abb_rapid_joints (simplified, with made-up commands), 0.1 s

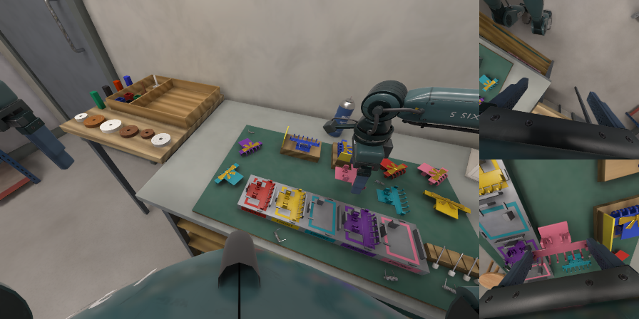R joints 110 58 -117 110 -88 86 -19, 419 -313 938, -5 -18 -98, 93 -37 2, 99. L joints 3 113 18 124 120 -94 38, 310 342 1104, 0 0 -100, 0 100 0, 110. Torso joints 382. Base. Head 0 46. Camera 110 0 1311, 70 0 -72, 0 -100 0
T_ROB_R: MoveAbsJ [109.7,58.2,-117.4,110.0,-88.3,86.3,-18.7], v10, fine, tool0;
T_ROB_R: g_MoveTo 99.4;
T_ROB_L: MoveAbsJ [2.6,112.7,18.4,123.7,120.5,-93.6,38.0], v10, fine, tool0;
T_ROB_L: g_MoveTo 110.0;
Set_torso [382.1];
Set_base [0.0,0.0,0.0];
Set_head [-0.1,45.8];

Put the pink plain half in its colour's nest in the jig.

T_ROB_R: MoveAbsJ [114.4,69.9,-120.4,121.4,-91.6,88.7,-18.4], v500, fine, tool0;
T_ROB_R: g_MoveTo 91.5;
T_ROB_L: MoveAbsJ [2.7,113.0,18.7,123.4,120.9,-93.9,37.8], v20, fine, tool0;
Set_torso [379.5];
Set_base [-0.1,-0.1,0.0];
Set_head [0.0,45.8];
